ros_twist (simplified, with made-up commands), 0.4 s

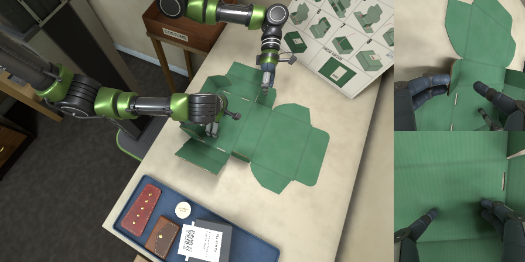R 506 13 19, 10 -1 -99, 6 -100 2, 81, tips 0 -50 145, 12 48 147, -12 48 146. L 612 198 55, 31 -43 -85, 9 -88 47, 39, tips 0 32 130, 12 -23 126, -12 -27 131. Base. Camera 628 -261 706, -25 28 -93, 87 48 -9

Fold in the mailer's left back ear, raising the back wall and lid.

right_twist: {linear: {x: 0.000, y: -0.002, z: 0.000}, angular: {x: 0.00, y: 0.00, z: 0.00}}
right_gripper: {position: 0.066}
right_thumb: {thumb_x: 0.000, thumb_y: 0.000, thumb_z: 0.000}
right_index: {index_x: 0.000, index_y: 0.000, index_z: 0.000}
right_middle: {middle_x: 0.000, middle_y: -0.003, middle_z: 0.001}
left_twist: {linear: {x: 0.002, y: -0.119, z: 0.056}, angular: {x: -0.04, y: 0.00, z: -0.13}}
left_gripper: {position: 0.042}
left_thumb: {thumb_x: 0.000, thumb_y: 0.000, thumb_z: 0.000}
left_index: {index_x: 0.000, index_y: -0.012, index_z: 0.010}
left_middle: {middle_x: 0.000, middle_y: -0.010, middle_z: -0.003}
cmd_vel: {linear: {x: 0.000, y: 0.000}, angular: {z: 0.000}}
